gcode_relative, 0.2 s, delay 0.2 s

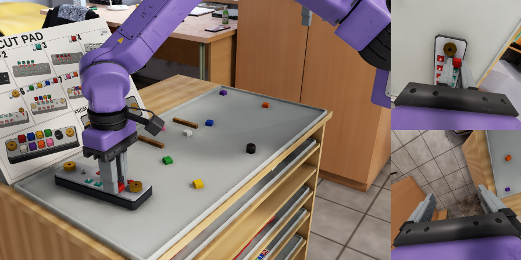R 500 -159 228, 0 0 -100, 0 100 0, 94. L 346 643 46, 0 0 -100, -39 92 0, 17. Base. Camera -256 939 469, 70 -57 -43, -63 -77 -1

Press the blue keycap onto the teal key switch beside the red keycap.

T2 G91 G1 X0.2 Y0.3 Z-0.3 A0.0 B0.0 C0.0 S32.2
